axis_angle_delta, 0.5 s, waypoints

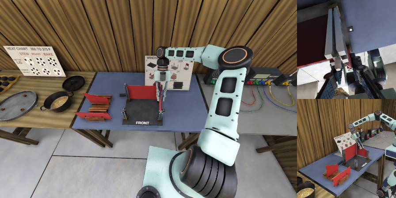R 429 149 150, -52 -9 -85, 16 -99 0, 22. Head 11 54. Camera -8 149 728, 58 11 -81, 19 -98 0

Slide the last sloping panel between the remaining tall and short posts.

position: -0.2 1.2 4.8; rotation: 0.10 0.24 -0.97 2.0; gripper: 2.6
